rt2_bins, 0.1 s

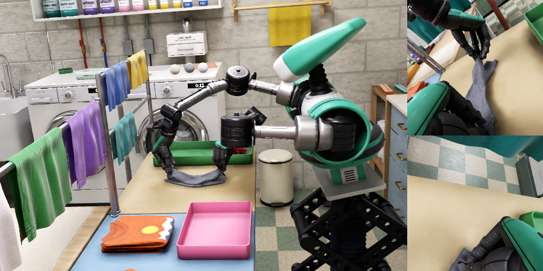R 613 -106 51, -27 21 -94, 74 -57 -34, 0, tips 13 40 126, 17 52 126, 3 50 126, -13 47 122, -28 49 109. L 410 -109 53, 17 5 -98, -95 -27 -17, 0, tips 15 -39 125, 22 -52 126, 4 -50 125, -12 -47 121, -28 -49 110. Base. Camera 369 1550 675, 6 -96 -29, -100 -4 -8

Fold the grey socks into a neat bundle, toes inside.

0 128 130 132 127 128 128 255 128 128 128 128 128 128 128 128 128 128 128 128 128 128 128 128 133 133 128 129 127 255 128 128 128 128 128 128 128 128 128 128 128 128 128 128 128 128 128 128
